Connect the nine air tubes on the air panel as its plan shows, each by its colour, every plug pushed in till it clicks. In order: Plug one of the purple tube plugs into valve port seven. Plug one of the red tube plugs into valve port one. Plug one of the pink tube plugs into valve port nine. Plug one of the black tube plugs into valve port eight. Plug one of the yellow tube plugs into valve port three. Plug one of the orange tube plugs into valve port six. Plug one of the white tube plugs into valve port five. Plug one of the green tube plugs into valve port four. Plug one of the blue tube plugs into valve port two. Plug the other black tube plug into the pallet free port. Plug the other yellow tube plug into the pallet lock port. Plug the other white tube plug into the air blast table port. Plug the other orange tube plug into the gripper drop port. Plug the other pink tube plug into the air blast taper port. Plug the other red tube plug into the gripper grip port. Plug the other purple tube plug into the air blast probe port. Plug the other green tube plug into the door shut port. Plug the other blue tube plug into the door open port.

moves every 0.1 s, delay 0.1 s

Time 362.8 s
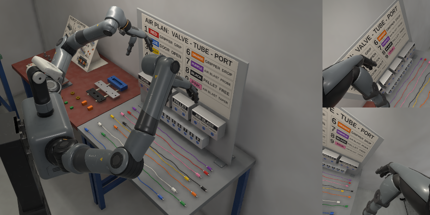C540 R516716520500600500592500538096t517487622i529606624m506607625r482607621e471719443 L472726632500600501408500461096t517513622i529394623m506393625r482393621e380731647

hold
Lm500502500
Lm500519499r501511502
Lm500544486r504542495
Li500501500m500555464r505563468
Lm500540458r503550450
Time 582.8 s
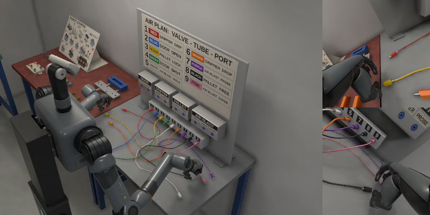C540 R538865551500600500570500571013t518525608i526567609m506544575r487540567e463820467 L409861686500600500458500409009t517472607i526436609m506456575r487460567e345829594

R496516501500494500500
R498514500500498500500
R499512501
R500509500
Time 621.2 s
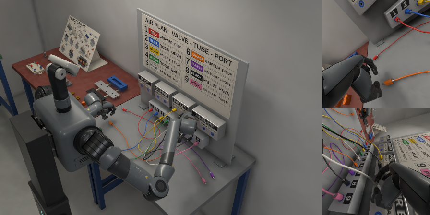C540 R541822600553573542452486586001t517533607i525556609m506545563r486543556e493803482 L418861665497600503447501416008t517471608i525436609m506456575r487460566e341828583

R502497500511497487500
R503497500509498489500
R504497501506499494500i499487491
hold
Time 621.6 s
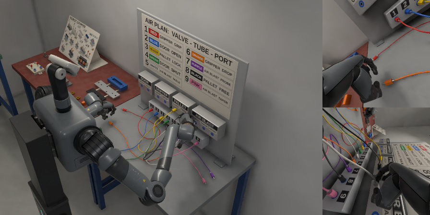C540 R542821601561560552446483583002t518532607i525557609m506545563r486543556e489806478 L418861665497600503447501416008t517471608i525436609m506456575r487460566e341828583

R504498502501500498500
R503499501
hold
hold
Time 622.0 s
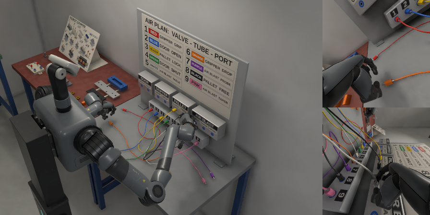C540 R542821601562558553445483582002t518532607i525557609m506545563r486543556e489806478 L418861665497600503447501416008t517471608i525436609m506456575r487460566e341828583

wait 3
R502498500502500498500
R503498501504499496500t504518491i499483487
R505498503t504519491i499482486
R508498505
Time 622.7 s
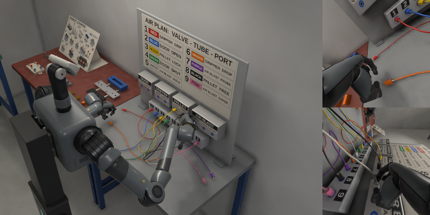C540 R542821601563554556444482581002t518532607i525557609m506545563r486543556e489806478 L418861665497600503446501416008t517471608i525436609m506456575r487460566e341828583

R508498505
hold
hold
R506499502t502515493i499486491
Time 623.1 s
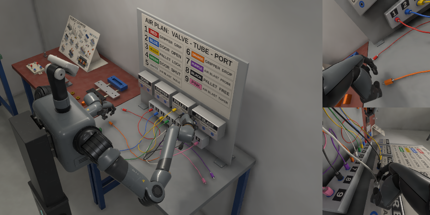C540 R543821602563554556444482581002t519532607i525557608m506545563r486543556e489806478 L417860665497600503446501416008t517471608i525436609m506456575r487460566e341828583

R504499501t501505498i500495497
Rt500499500i500501500
R503499500t500498500
R500499498t500498500i500502500
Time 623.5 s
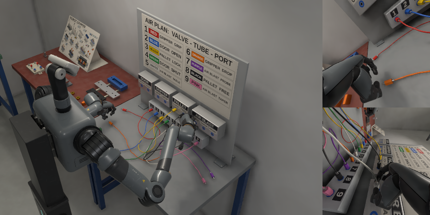C540 R543821602563554556444482581004t519531607i525558608m506545563r486543556e489806478 L418861665497600503447501416008t517471608i525436609m506456575r487460566e341828583

R496500496t500497500i500502500e494505496
R493499493t500496500i500504500
R491498491t500498500m500500501
R491498490t499500500i500504500m500499505r500499505
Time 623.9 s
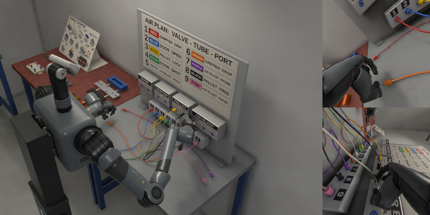C540 R542821601563554556444482581008t519528607i525560608m506545563r486543556e487807476 L418861665497600503447501415008t517471608i525436609m506456575r487460566e341828583

R492499491m500500506r500497506
R496500495m500500506r500498507
Rm500500506r500499505
R500500500m500500505r500500504
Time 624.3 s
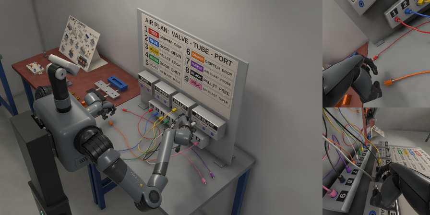C540 R538820597563554556444482581010t518528607i526564609m506544569r487540563e485807473 L418861665497600503447501416008t517471608i525436609m506456575r487460566e341828583

hold
Rt500502500i500498500m500500502 Lt500503500i500497500
Rt500504500i500496500 L501503498t500504500
Ri500496500 L502508496499501499500t500503500i500497500
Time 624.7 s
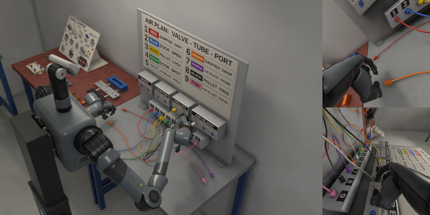C540 R538820597563554556444482581008t518529607i525563609m506544575r487540566e485807473 L418861665497600503447501416010t517472608i526435609m506456575r487460566e341828583

R499501501t500503500i500496500 L503515494498502498500e492497502
Ri500496500 L504520493497502498500e487495506
Rt500502500 L502520494e491496504
R500500501t500503500 L501517497499501499500
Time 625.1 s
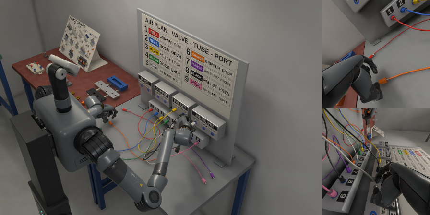C540 R538820597563554556444482581002t518532607i525558609m506544575r487540566e485807473 L419867663499600501445500417013t517474608i526433609m506456575r487460566e338827584

R502501502t500503500 L501514499
R504500504t500502499i500496499m500500499 L501511499
R506500506t499501500i500499500m500500499 L500508499
R508500507t500502499i500498499 L500505500
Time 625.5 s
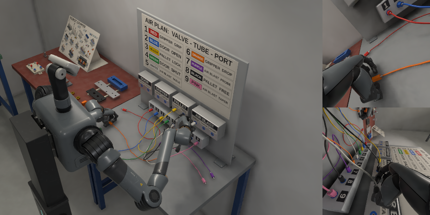C540 R539821598563554556444482581000t518535607i525556608m506544575r487540566e486807474 L420873662500600500444500417013t517474608i526433609m506456575r487460566e338827584

R510501508t500505499i500495497m500500497r500500497
R511502509t500508498i499492496
R510502508t500509498i499491496m500500497r500500497 L502503502
R508501506m500500497r500500497 L501503502
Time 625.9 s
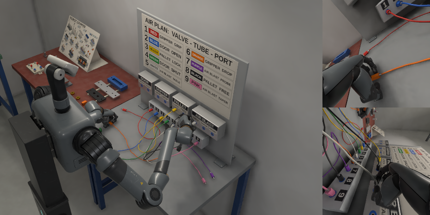C540 R541820599563554556444482581000t519537605i525555607m506544572r487540564e487807476 L419874661500600500444500417013t517474607i526433609m506456575r487460566e338827583

Rt500509497i499491495m500500497r500500497
Rm500500497r500500497
Rt500509498 Lt500498501i500502501
R507501506t500505499i500495497m500500501r500500501 Lt500496500i500505500
